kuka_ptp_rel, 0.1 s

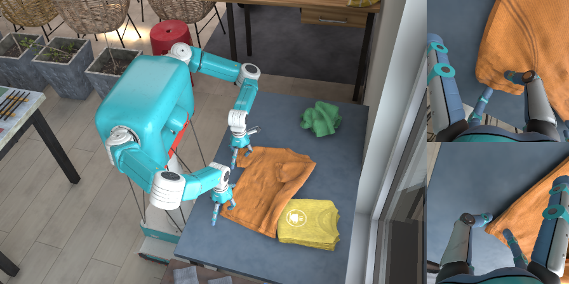R joints 99 56 -116 120 87 -52 88, 375 -216 26, 0 1 -100, 99 -14 0, 30, tips 0 -22 123, 96 0 108, 0 22 123, -93 0 111. L joints 63 28 -66 108 -112 97 82, 365 60 26, 0 -1 -100, 100 -10 0, 32, tips 0 23 123, 97 0 108, 0 -23 123, -96 0 108. Torso joints 412. Base. Camera 765 -1001 1369, -30 60 -74, 94 32 -12

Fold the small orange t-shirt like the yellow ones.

R: PTP_REL {A1 -0.32, A2 -0.24, A3 -0.07, A4 -0.21, A5 -0.35, A6 0.16, A7 0.16}
R: GRIP(30.2)
L: PTP_REL {A1 -0.17, A2 -0.02, A3 -0.17, A4 -0.12, A5 -0.22, A6 -0.20, A7 -0.10}
L: GRIP(31.9)
